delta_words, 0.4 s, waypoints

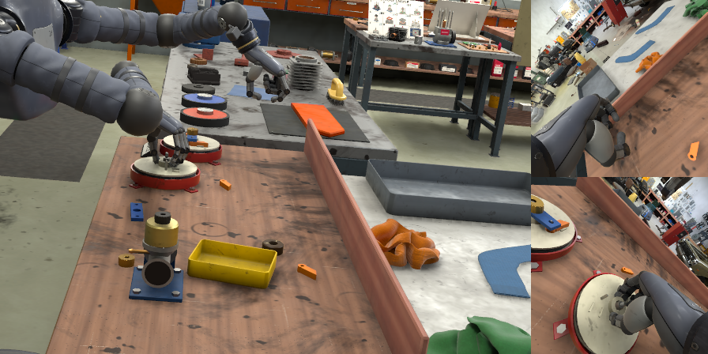R -179 581 1946, 0 100 -3, 100 0 7, 28, tips 14 27 124, 21 69 125, 4 70 125, -12 64 122, -28 66 109. L 48 432 2021, 0 100 0, -100 0 10, 11, tips 17 -29 106, 18 -66 108, 6 -43 74, -10 -40 66, -21 -39 60. Camera 635, 3 29 96, 99 -11 0

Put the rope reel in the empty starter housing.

R up 1 tipaway 0 open 7t500496500i500504500m500504500r500504500l500504500 L left 3 down 9 near 5 ccw 2 open 1t500500500i499500499m500500499r500500500l500500499
